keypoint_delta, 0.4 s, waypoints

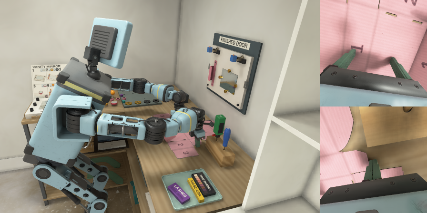R 247 715 1009, 14 99 4, 28 0 -96, 0. L 158 712 1189, 7 97 -22, -96 0 -29, 100. Base. Camera 1549, 2 43 90, 100 -4 0

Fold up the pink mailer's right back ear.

R500496509499500507502500498 L499515499496501500505499501 B500500500
